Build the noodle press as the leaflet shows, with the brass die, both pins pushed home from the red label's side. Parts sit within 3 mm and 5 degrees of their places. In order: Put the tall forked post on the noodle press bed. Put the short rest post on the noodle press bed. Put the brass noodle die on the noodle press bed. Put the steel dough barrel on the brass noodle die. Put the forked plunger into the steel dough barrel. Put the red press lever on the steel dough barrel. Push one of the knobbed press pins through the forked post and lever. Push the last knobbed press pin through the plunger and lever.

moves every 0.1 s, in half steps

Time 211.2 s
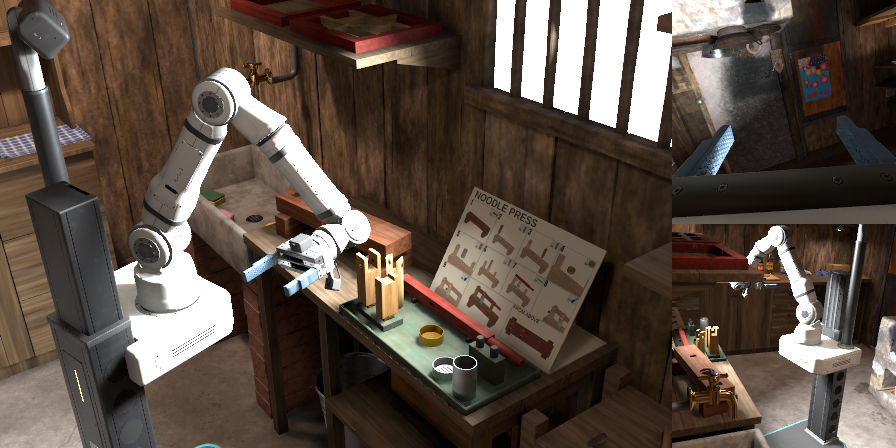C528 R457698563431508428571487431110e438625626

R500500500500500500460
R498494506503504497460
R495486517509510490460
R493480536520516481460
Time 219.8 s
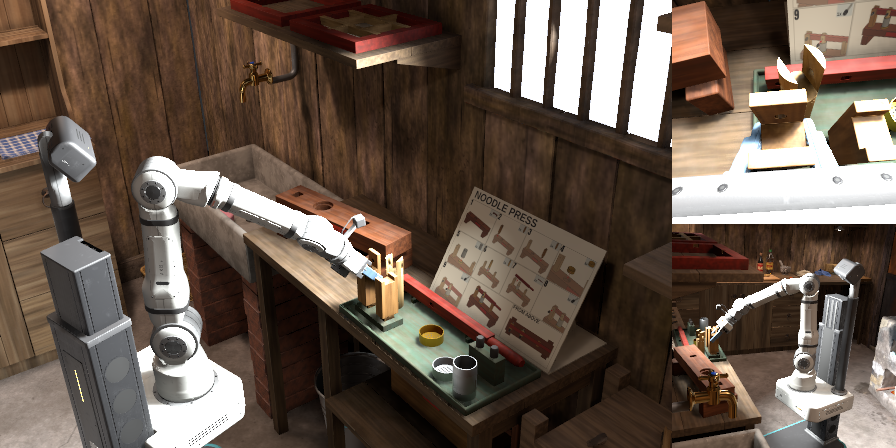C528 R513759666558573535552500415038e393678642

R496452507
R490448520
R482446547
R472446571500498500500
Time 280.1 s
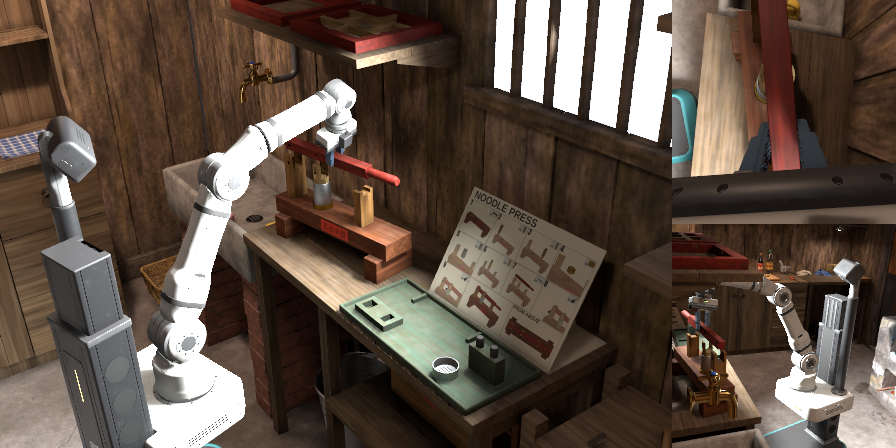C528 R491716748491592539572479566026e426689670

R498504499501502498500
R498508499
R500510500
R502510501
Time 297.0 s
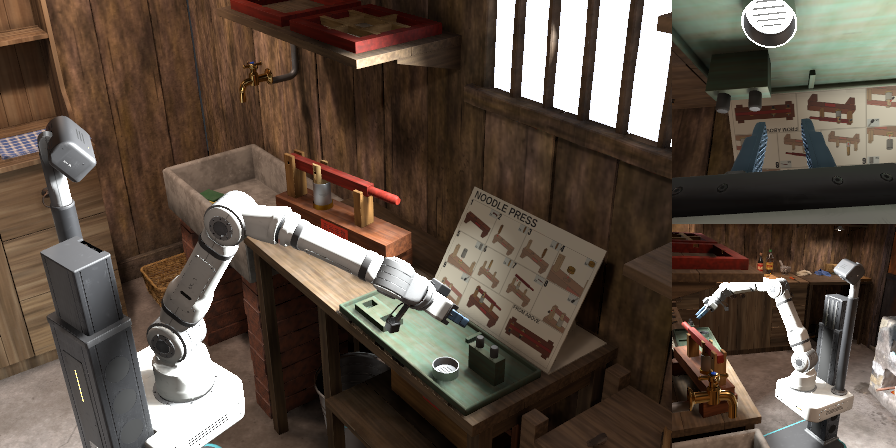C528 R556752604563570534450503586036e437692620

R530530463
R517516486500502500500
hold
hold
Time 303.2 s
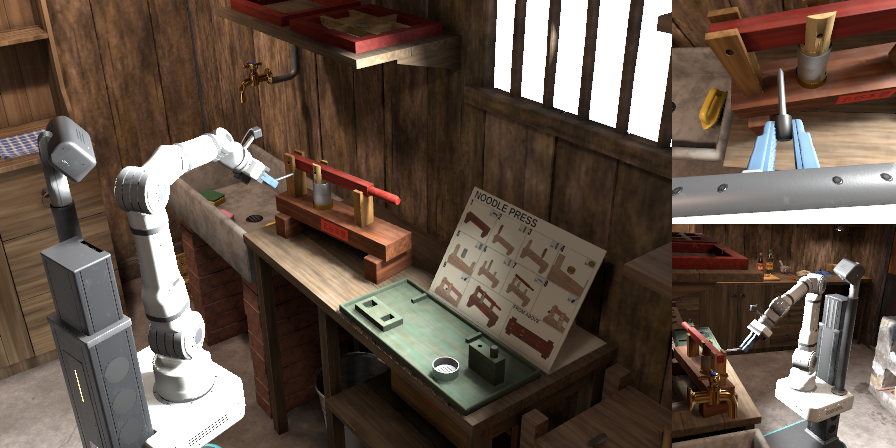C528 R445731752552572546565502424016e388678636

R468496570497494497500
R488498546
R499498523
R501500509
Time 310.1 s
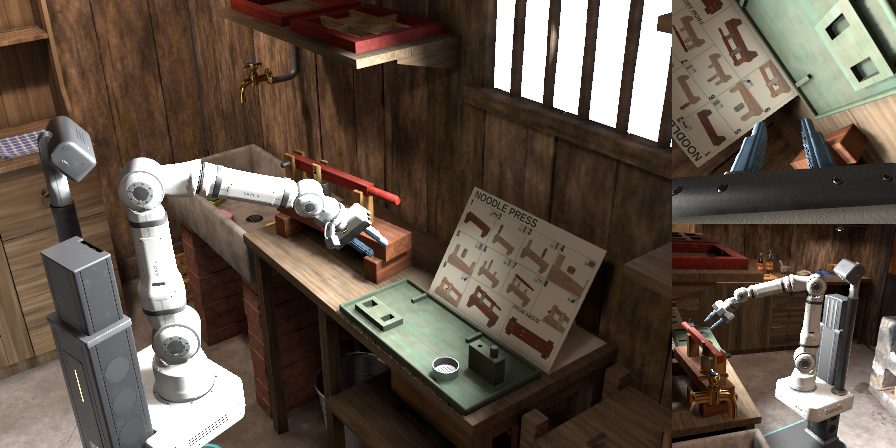C528 R518740662569570516428566521036e386678642

R560516407536554507500
R560518407536552507500
R560518407538552505500
R560518407539554503500
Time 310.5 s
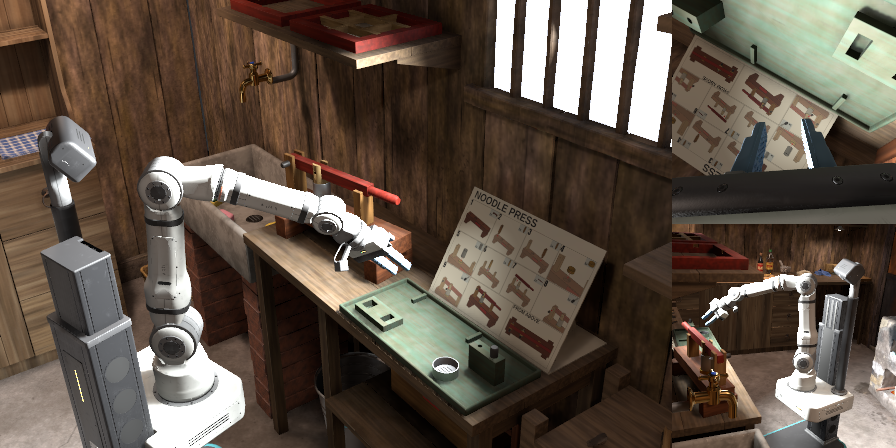C528 R529743645570570510438553558036e397678642

R559516409537554503500
R559516409537554501500
R560518407537554501500
R560518407538552499500
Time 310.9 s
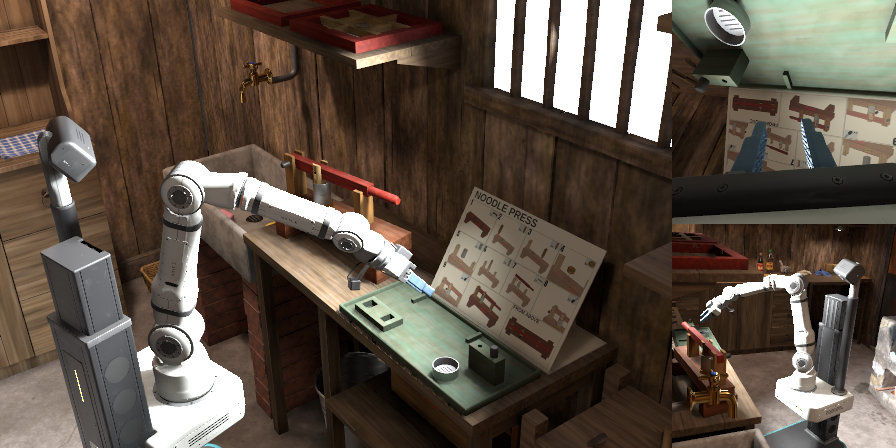C528 R543747623571570501471528591036e411680639

R562518406536552498500
R566520399534550498500
R571522396530544497500
R573526399522532496500
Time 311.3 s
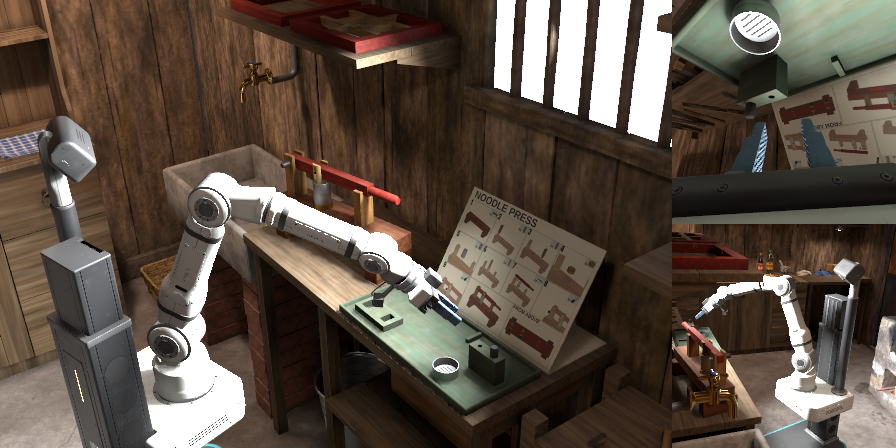C528 R557752602572570494504505600036e426685632

R567528412513520498500
R555526437507510498500
R539520462
R519510485
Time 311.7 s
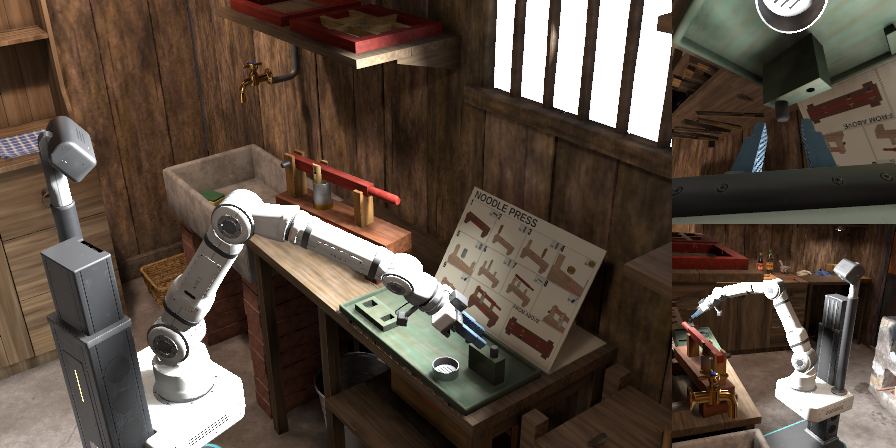C528 R567757590572569493510500599036e439692625

R506504495
hold
hold
R510508501
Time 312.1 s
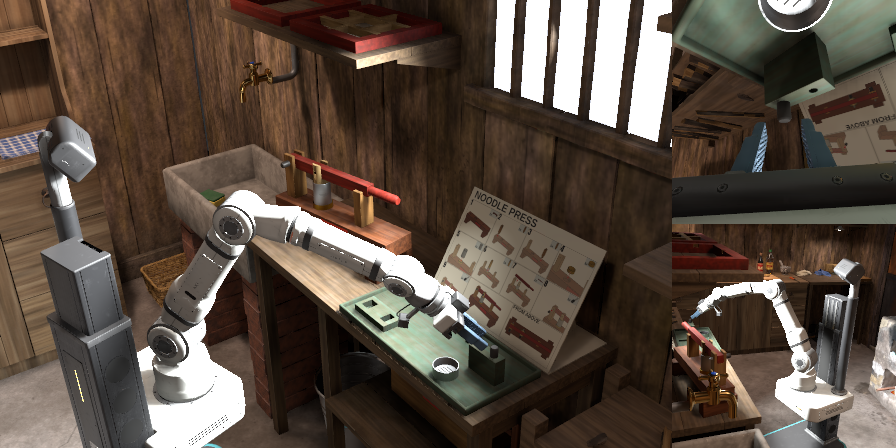C528 R567757590572569493510500599036e440693624

R521518500500500500494
R530530497
R530530497
R526524497
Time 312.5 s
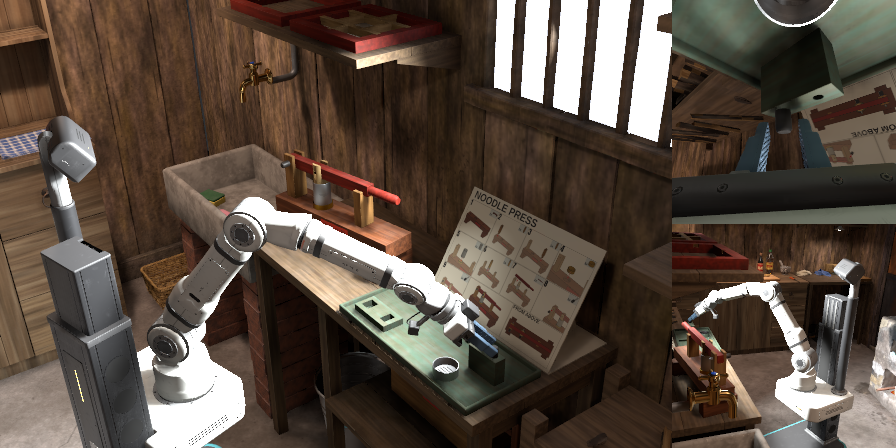C528 R572762590572569493510500599030e445696623

R517518499
R509510499
hold
hold
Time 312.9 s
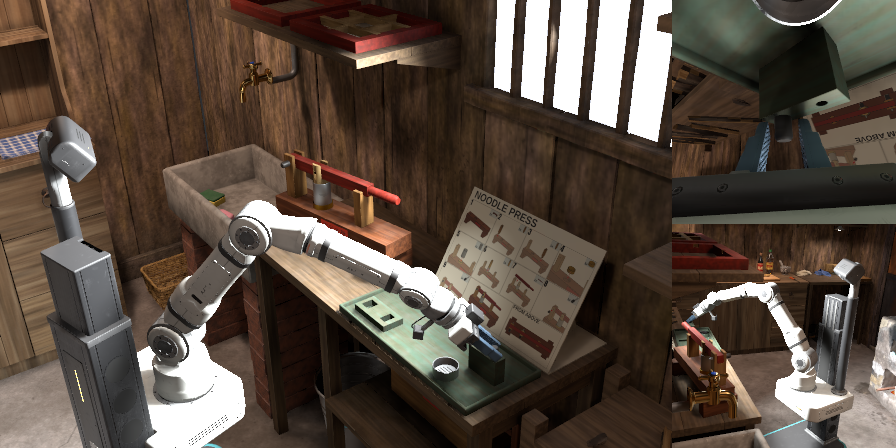C528 R575765590572569493510500599030e448698622

R500498500500500500476
hold
hold
hold
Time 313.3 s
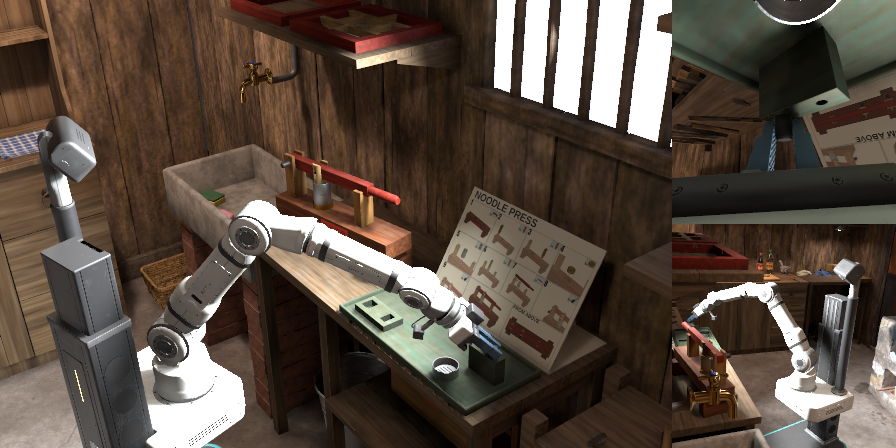C528 R575765590572569493510500599017e448698622

hold
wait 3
R500482500
R498462499
R498448499
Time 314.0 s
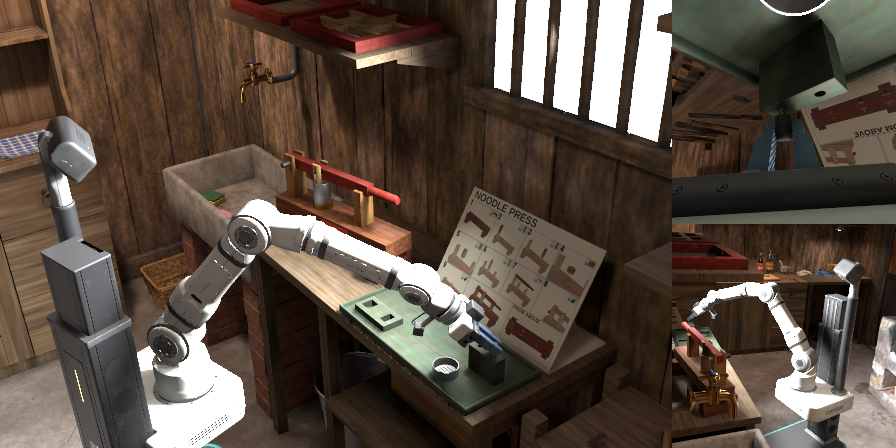C528 R575761590572569493510500599016e447698623

R500448500
R500448500
R499444502
R493448510
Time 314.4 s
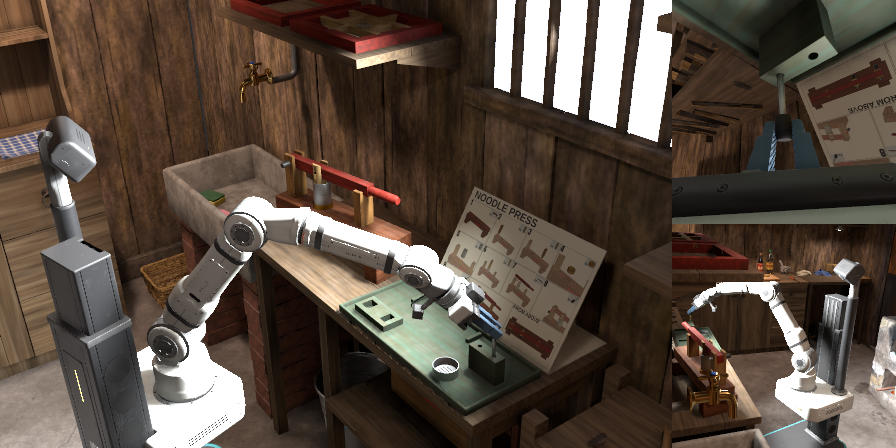C528 R575750590572569493510500599016e445696623

R482456524498498501500
R460462550491492501500
R439468577487482502500
R426474592477466501500
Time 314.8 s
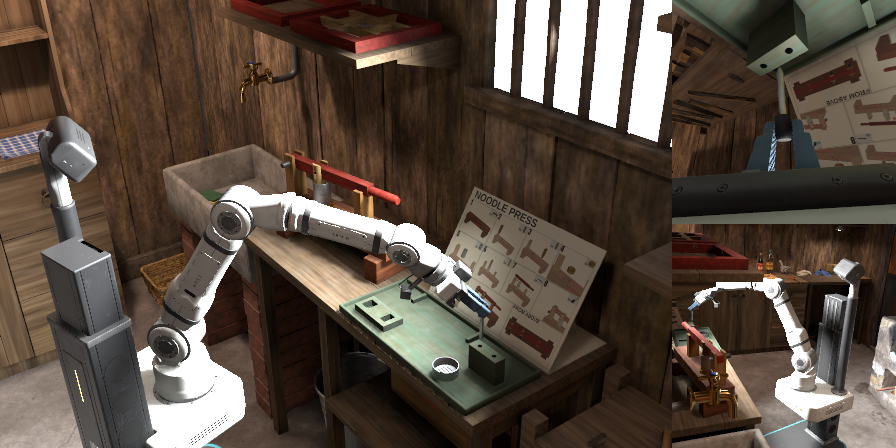C528 R567742600572569493504506600016e436690629

R427482595468454503500
R431490588463448503500
R437492583461446503500
R440494580460446500500
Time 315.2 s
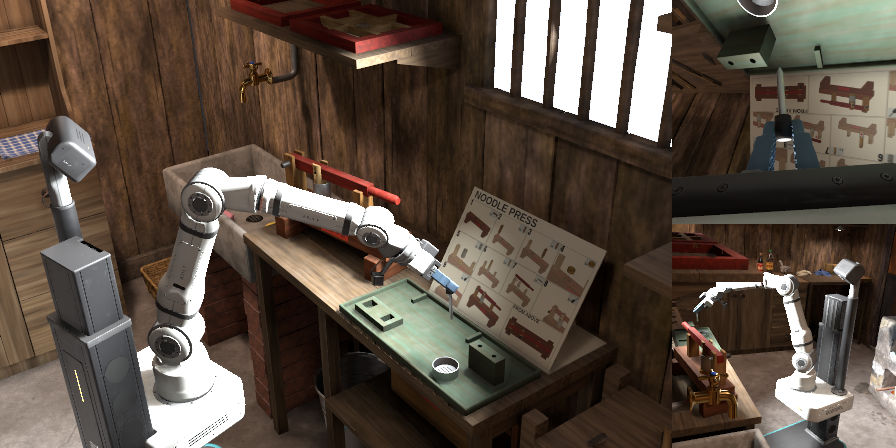C528 R553739618572570501470530590016e420683636

R441494578460446500500
R439494577461446498500
R439494577461444497500
R438492579461444497500
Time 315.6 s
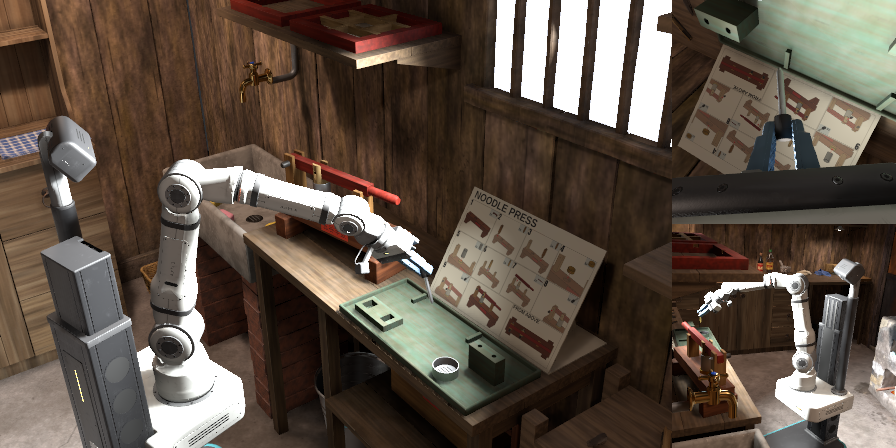C528 R540738634571570508441554560016e407679640

R439492577461446497500
R441494578462446495500
R439494577462446493500
R439494577462446493500
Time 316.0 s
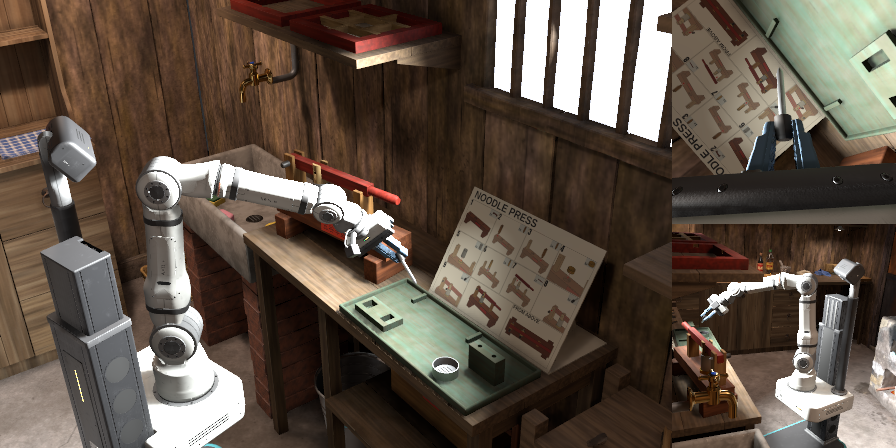C528 R527737651570570516428568516016e395678642

R439494577462446493500
R439494577463444491500
R439492577464444489500
R439492577464446487500
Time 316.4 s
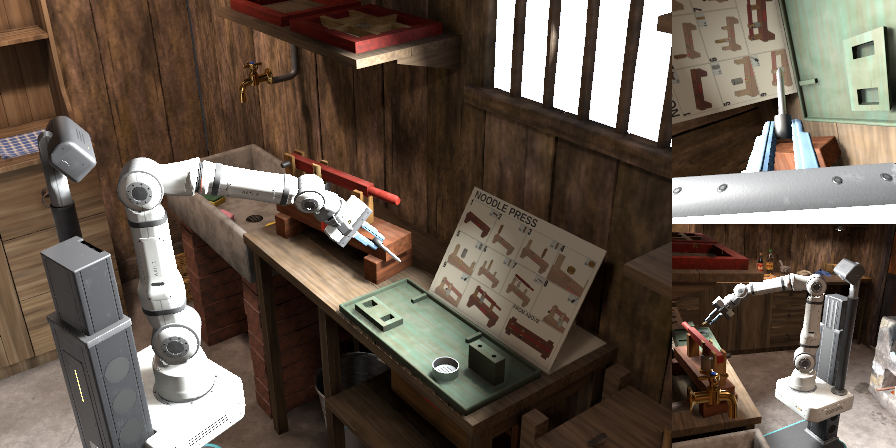C528 R514735667567571523436570469016e384678641

R441494578464446487500
R441494578464446487500
R439492577465444485500
R439494577467444484500
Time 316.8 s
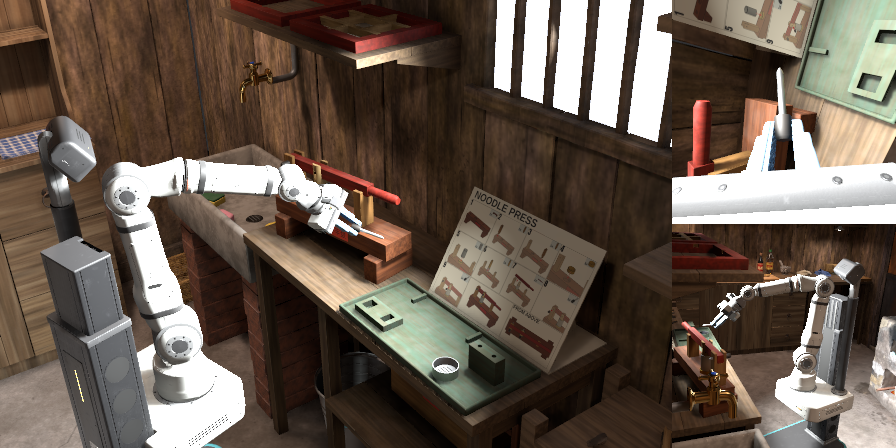C528 R503734682564571529459564435016e376679638

R439494576467446484500
R439494577465446483500
R437492577466446481500
R439494577468444480500
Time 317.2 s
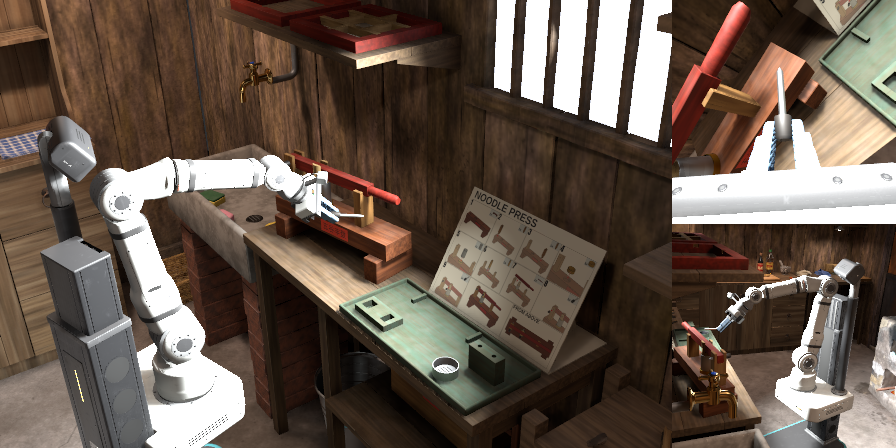C528 R490733698560571536497547412016e373679633

R439494577468444480500
R441494578468446480500
R438492579471446479500
R433492588473446479500
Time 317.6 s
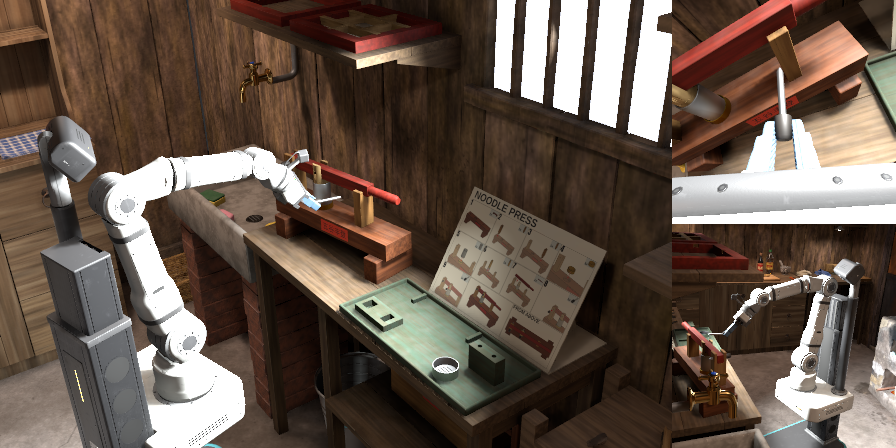C528 R476731716555572543543520412016e375680629

R430492598475452480500
R435492602482464484500
R446494594488478490500
R468494572495490496500
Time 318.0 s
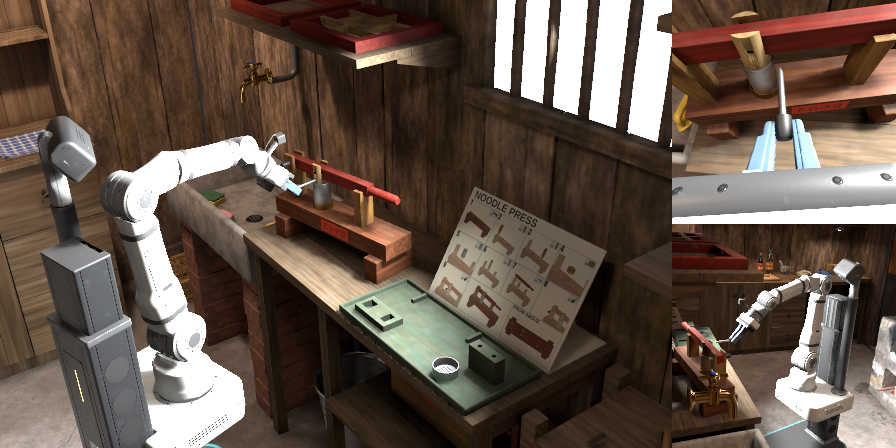C528 R462730736552572547566501425016e382679630

R489498549
R499498525
hold
hold
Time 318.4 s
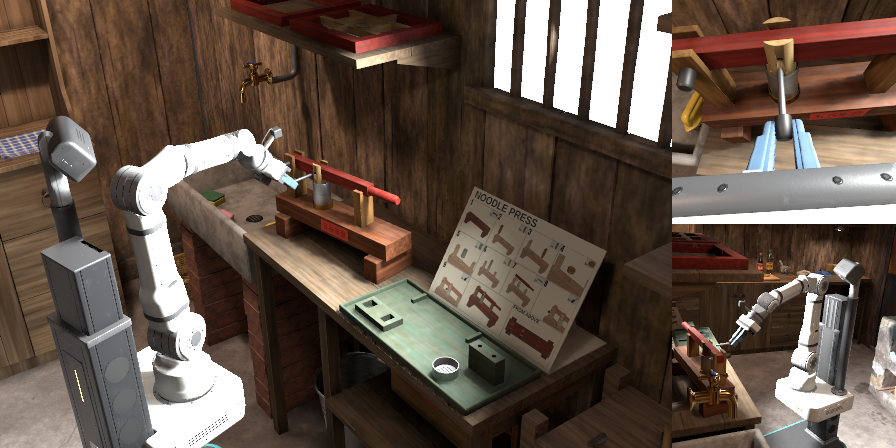C528 R461730743551572547567500426016e385678634

hold
R502500501
R506500502
R509500505502500499500
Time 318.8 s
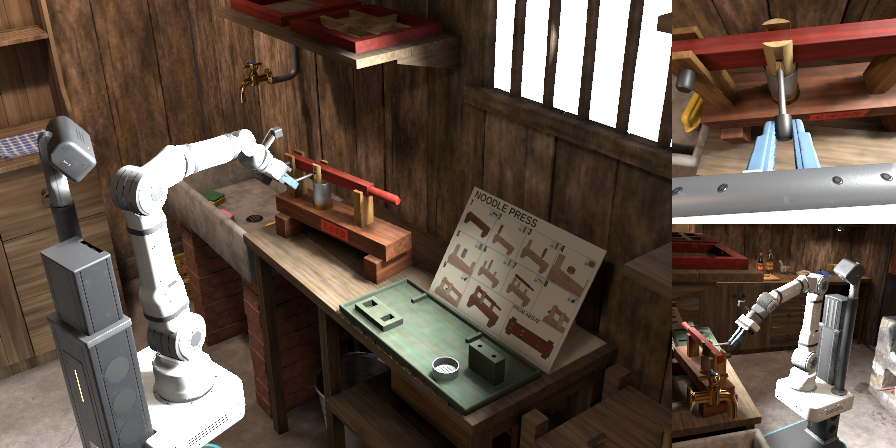C528 R462730743551572547567500426016e386678635

R508502507
R508500507
R510500507
R510500507
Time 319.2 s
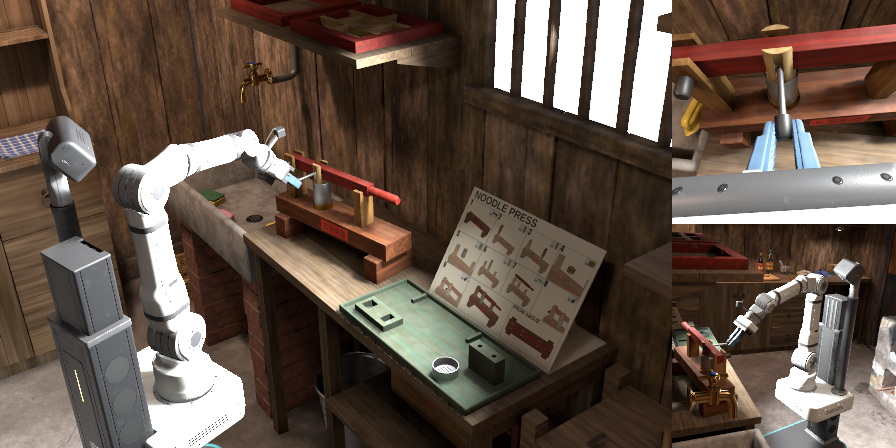C528 R464730745552571547567501426016e386678636

R508498509
R508498509
R508500509
R510500507
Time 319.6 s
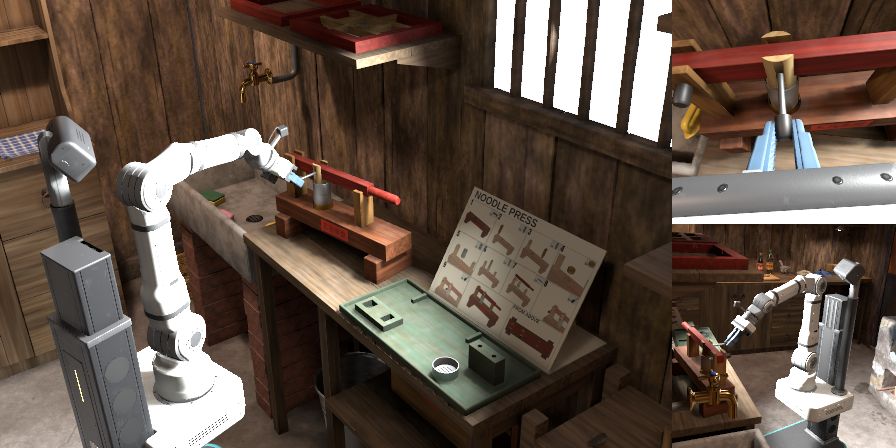C528 R465730746552571547567501426016e388678638

R510500507
R508498509
R508498509
R508498507
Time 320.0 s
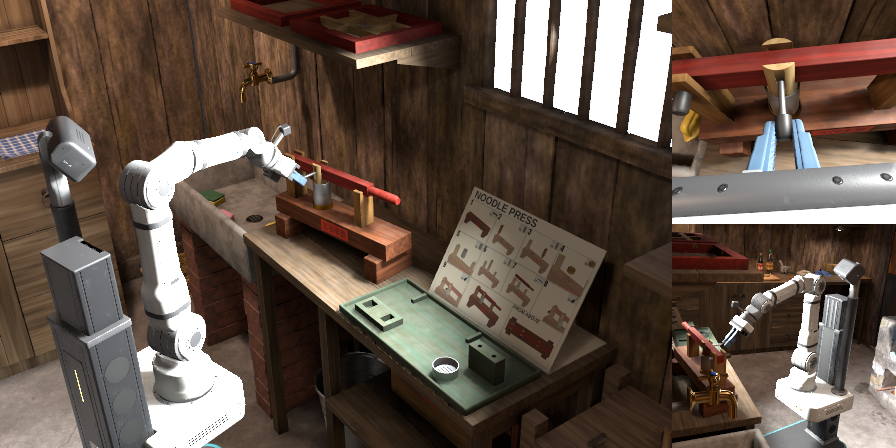C528 R467730748552571547567501426016e389678640

R505500504
hold
R500500500
hold
R501500502
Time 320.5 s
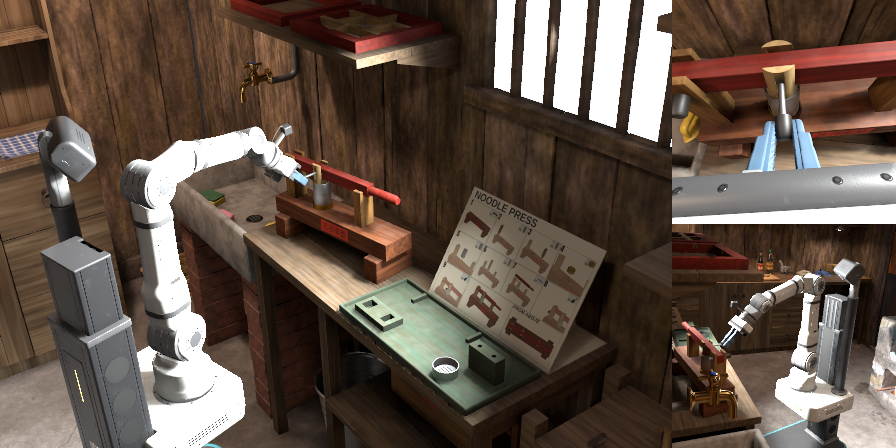C528 R468730748552571548567501426016e389678641

R512500510
R521500519
R528500525
R526498525
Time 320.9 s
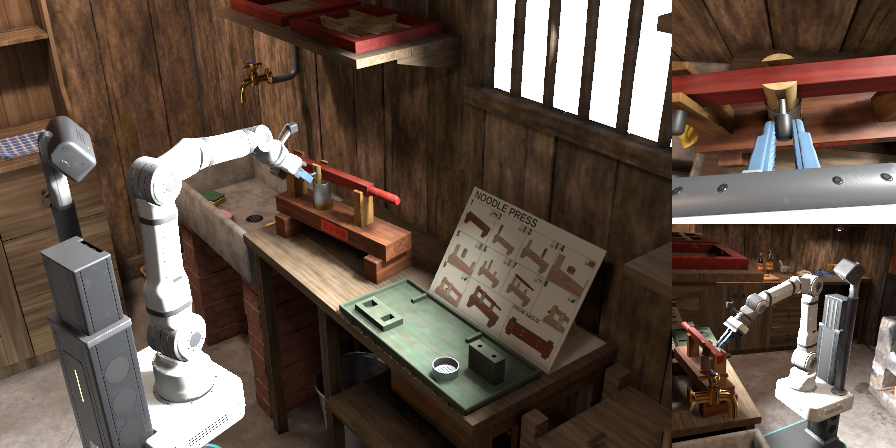C528 R472730752552571547567501426016e392678645

R521498519
R515500513
R508498507
hold
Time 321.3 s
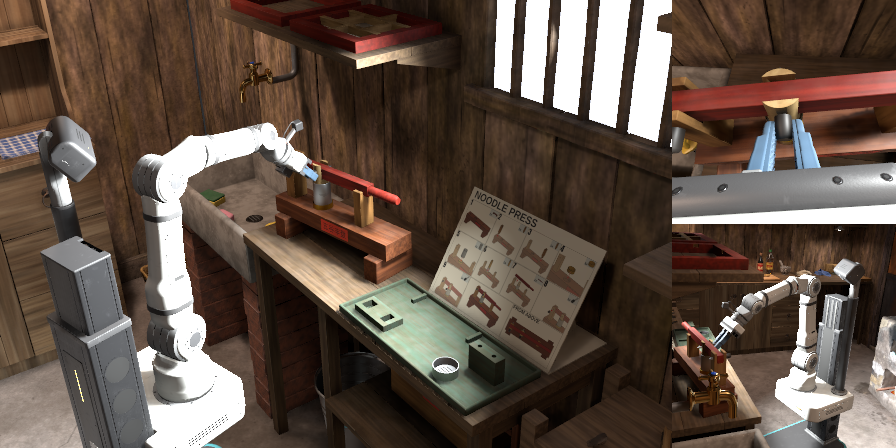C528 R475730755552571547567501426016e394678649

hold
hold
R498500499498500499516
hold
hold
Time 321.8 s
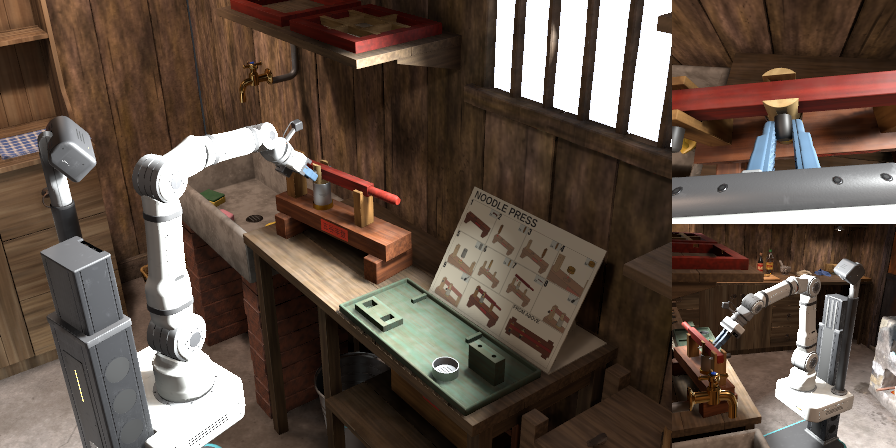C528 R475730755552572547567500426018e394678649

hold
hold
hold
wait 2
R490486491
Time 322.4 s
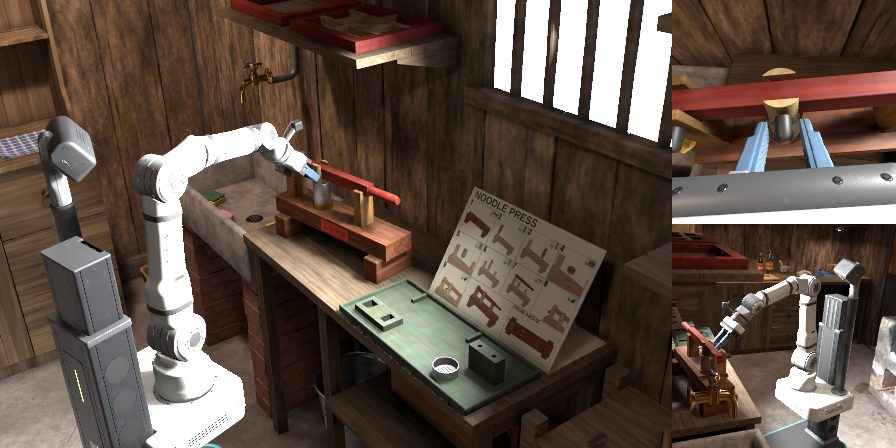C528 R475730755552572547567500426032e394678649

R479470481500500500537
R462448466
R453432456
R444422450
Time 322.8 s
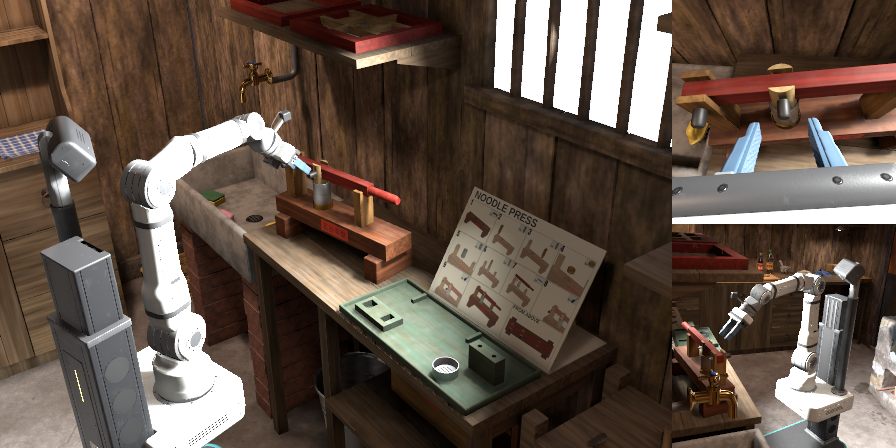C528 R466718747552571547567500426054e389678641

R446424450
R456440459
R471460472
R485480487
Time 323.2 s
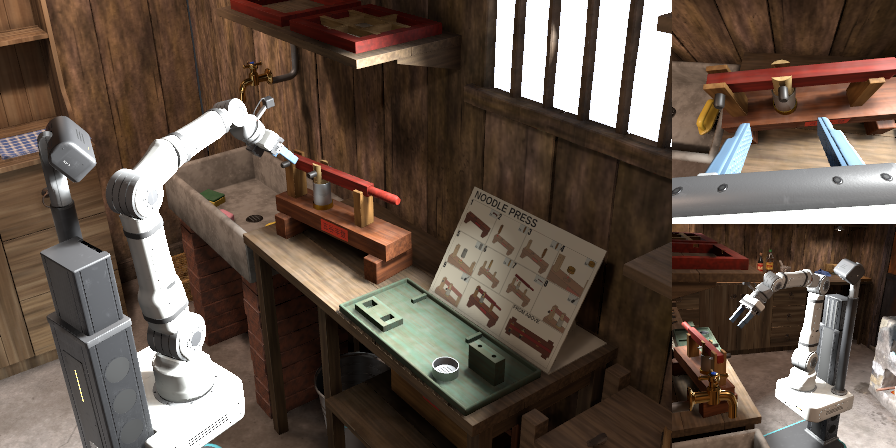C528 R458707740552571547567500426069e384678631

hold
hold
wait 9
R500498500
hold
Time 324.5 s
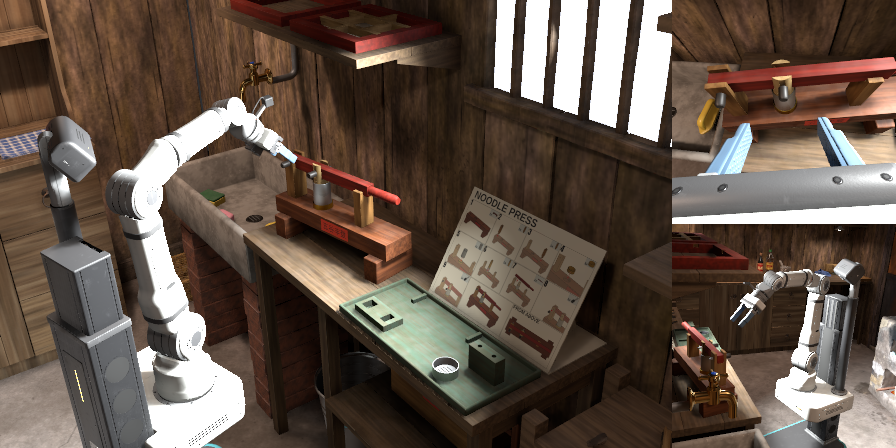C528 R458706740552572547567500426069e384678631

hold
hold
hold
hold
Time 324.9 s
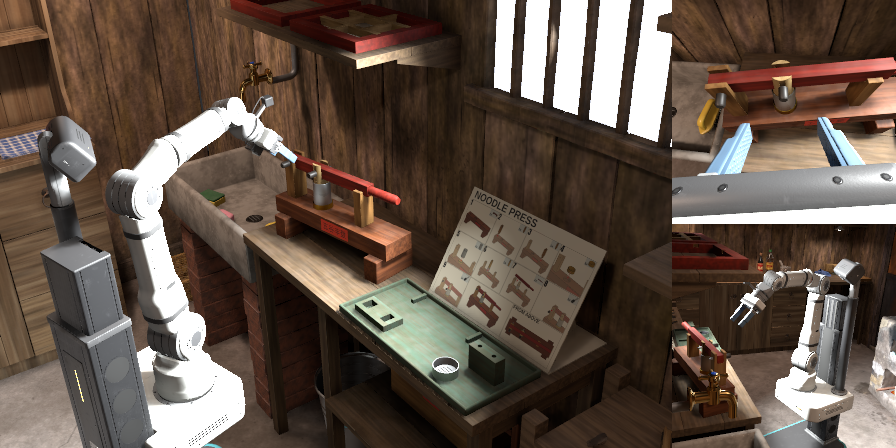C528 R458706740552572547567500426069e384678631

done
